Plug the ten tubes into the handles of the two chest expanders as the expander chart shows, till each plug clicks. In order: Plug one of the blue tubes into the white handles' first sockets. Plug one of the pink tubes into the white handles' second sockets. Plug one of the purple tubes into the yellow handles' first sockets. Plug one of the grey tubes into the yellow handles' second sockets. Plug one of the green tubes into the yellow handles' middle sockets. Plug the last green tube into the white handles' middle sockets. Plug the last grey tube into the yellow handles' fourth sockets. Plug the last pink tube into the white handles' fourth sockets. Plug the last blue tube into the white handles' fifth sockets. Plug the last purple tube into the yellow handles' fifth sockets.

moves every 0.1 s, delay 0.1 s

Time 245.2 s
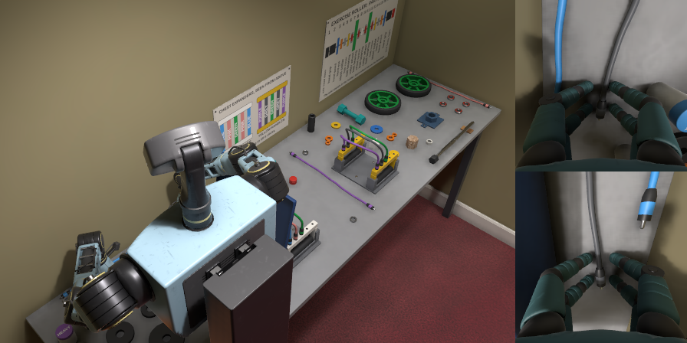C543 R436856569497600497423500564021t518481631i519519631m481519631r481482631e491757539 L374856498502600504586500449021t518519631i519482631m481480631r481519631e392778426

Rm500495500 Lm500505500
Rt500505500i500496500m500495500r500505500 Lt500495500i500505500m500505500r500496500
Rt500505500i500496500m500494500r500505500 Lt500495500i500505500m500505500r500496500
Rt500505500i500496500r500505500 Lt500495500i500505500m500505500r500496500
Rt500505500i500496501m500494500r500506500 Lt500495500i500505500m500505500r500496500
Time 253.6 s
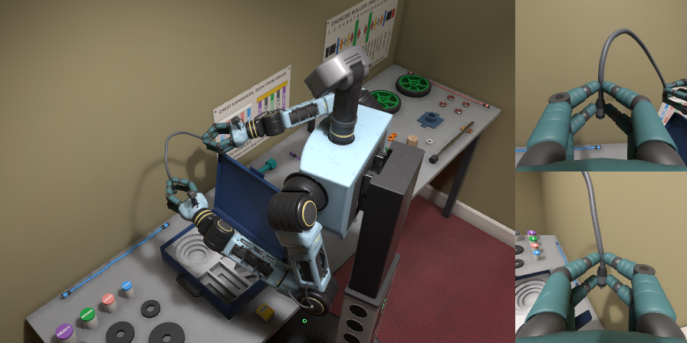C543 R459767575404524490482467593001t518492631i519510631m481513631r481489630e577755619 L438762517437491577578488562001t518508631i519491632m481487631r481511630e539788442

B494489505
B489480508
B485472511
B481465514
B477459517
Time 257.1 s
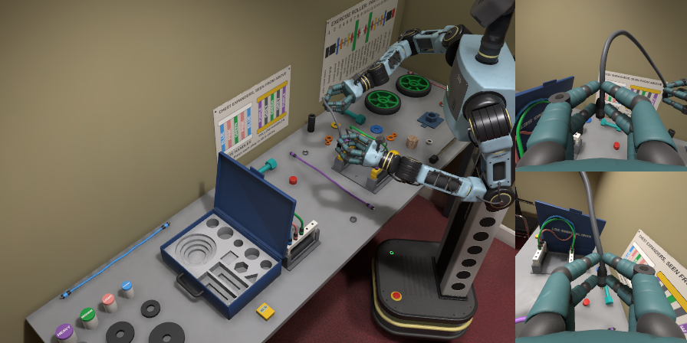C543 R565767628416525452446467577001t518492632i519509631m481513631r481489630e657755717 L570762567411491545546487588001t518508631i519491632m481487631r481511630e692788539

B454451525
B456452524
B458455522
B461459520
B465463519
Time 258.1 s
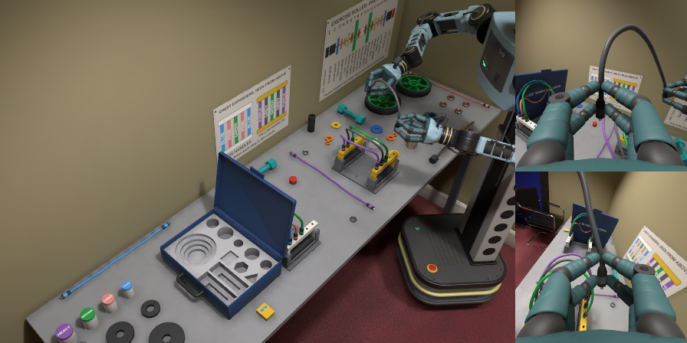C543 R605767651424524440435467569001t518492632i519509631m481513631r481489630e681755751 L619762590406491532533488594001t518508631i519491632m481487631r481511630e744788581

hold
hold
hold
hold
hold
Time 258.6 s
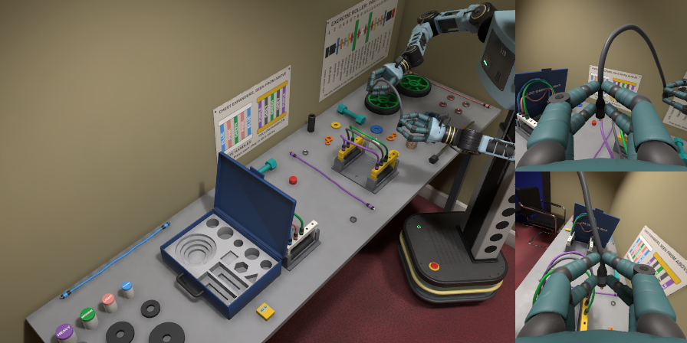C543 R606767651424525439435467568001t518492632i519509631m481513631r481489630e683755753 L621762591405491531532487594001t518508631i519491632m481487631r481511630e746788583

hold
hold
hold
hold
hold
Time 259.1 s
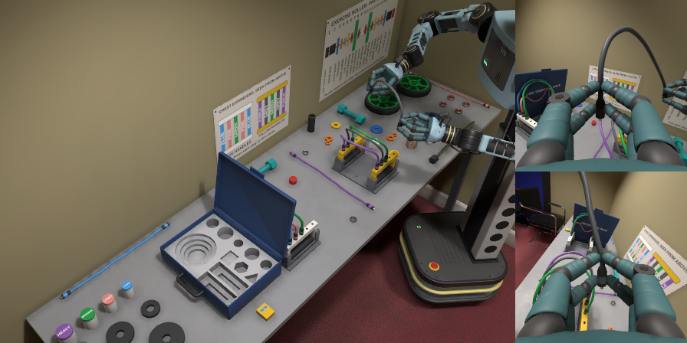C543 R607767651424525439435467568001t518492632i519509631m481513631r481489630e683755753 L621762591405491531532487594001t518508631i519491632m481487631r481511630e746788583

hold
R501503501499500500500 L502504503500499500500
R500509501498499500500 L503510508499499500500
R499519503495498500500 L506520515498497499500
R498528505493497499500 L508530523498496499500
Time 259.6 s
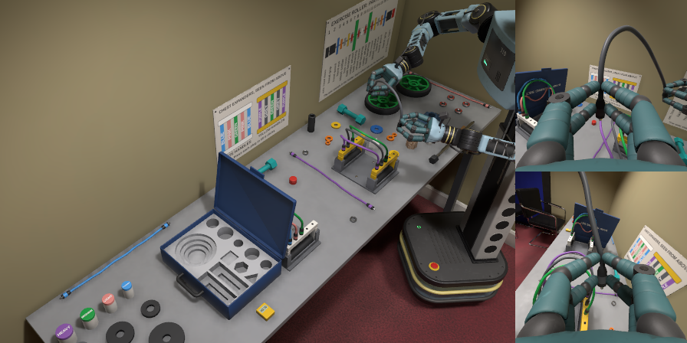C543 R606769652425524439434467568001t518492632i519509631m481513631r481489630e683756753 L621763592405491530531488594001t518508631i519491632m481487631r481511630e747788584

R498537506491496499500 L510539530497495499500
R497542507490495499500 L511545535497494498500
R497545507489495499500 L512549537496494498500
R497547507489495499500 L512550537496493498500
R497547508489496499500 L512550537496493498500
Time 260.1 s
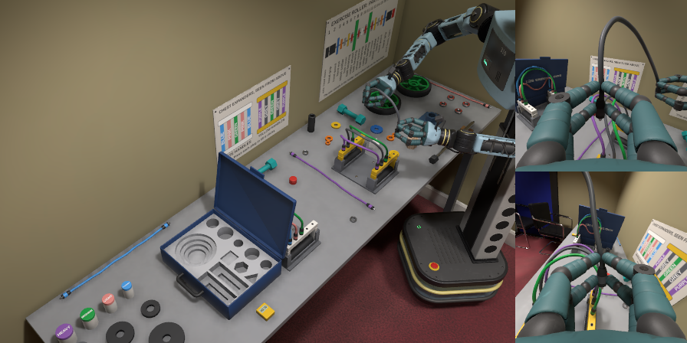C543 R605784654429516431430478567001t518492632i519509630m481513631r481489630e692766750 L624780605403494523523491597001t518508631i519491632m481487631r481511630e754785584

R497547508489496499500 L513550536496494498500
R497547508489496498500 L513550537496494498500
R498547507489496498500e510525469 L512549536496494498500
R498544506491497499500e505521469 L510546533497495498500
R499541505492497499500e500517471 L509543528497496498500
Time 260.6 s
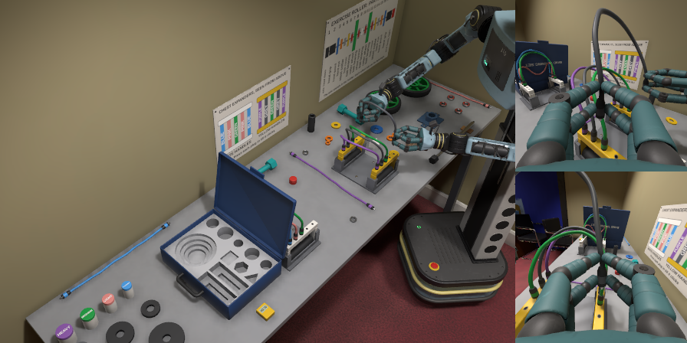C543 R603805657435505425424491565001t518492632i519509630m481513631r481489630e700779739 L629803621401498512512497599001t519508631i519491632m481487631r481511630e750787580

R499535503495498499500 L507536519498497498500
R500528501497499499500 L504529511
R500519500 L503520505
R501512500500500500500 L502513501
R501506500 L501507499500500500500
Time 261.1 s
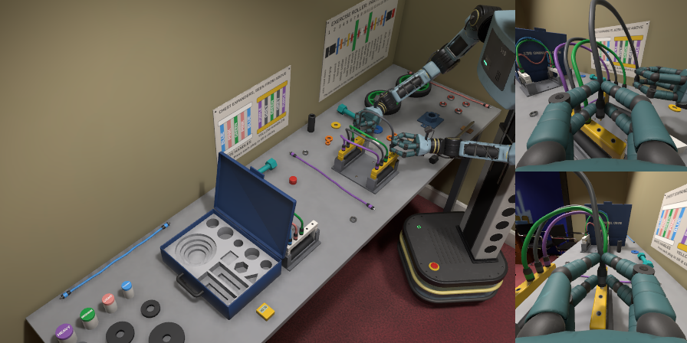C543 R602820659437500422422497563000t518492632i519508630m481513631r481489630e699785729 L631818630400500508508499600001t519508631i519491632m481487631r481511630e743789584

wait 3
R501499499
hold
hold
R501499498
L501499499
hold
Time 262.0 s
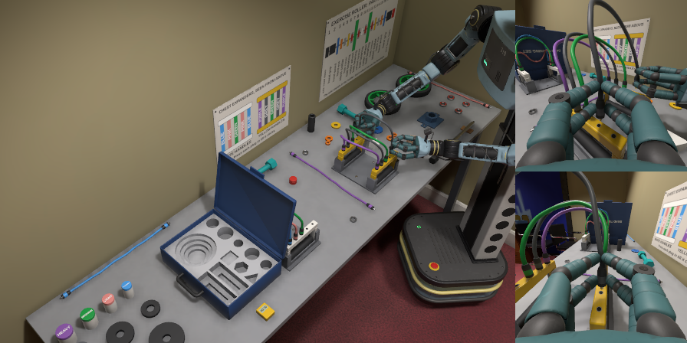C543 R602821659437500422422497563000t518492632i519508630m481513631r481489630e699785728 L631820630400500508508500600001t519508631i519491632m481487631r481511630e742789584

hold
hold
R500503499498500501500 L501504499500500502500
R500506499496500502500 L501507498499500505500
R500508499496500502500 L501508497
R500507498497500501500 L501507498500500503500
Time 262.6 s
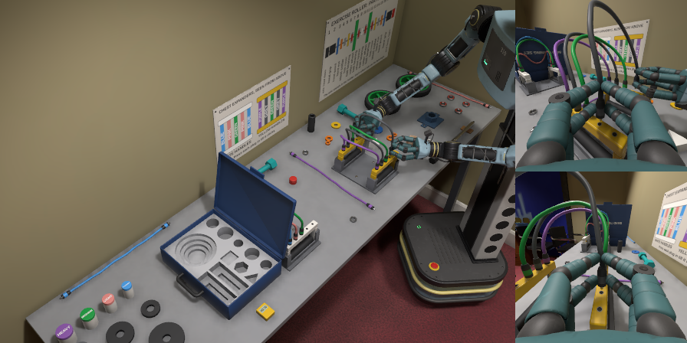C543 R602823659437497422422498563000t518492632i519508630m481513631r481489630e698786726 L631821629400496508508500600001t519508631i519491632m481487631r481511630e741790583

R501506499 L502506499
R502506499 L502506500
R502506500501500499500 L501506500
R501506500 L501507500500500499500
R501505500
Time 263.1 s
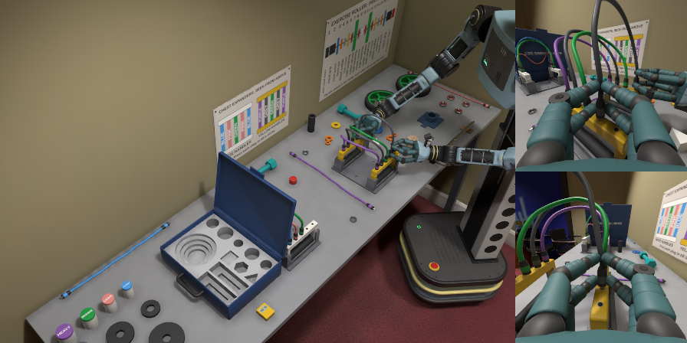C543 R602825658437495422422499563000t518492632i519508630m481513631r481489630e697786723 L631824629400494507507500600001t519508631i519491632m481487631r481511630e738791582

L501504499
hold
hold
hold
R501505500501500499500 L501505499
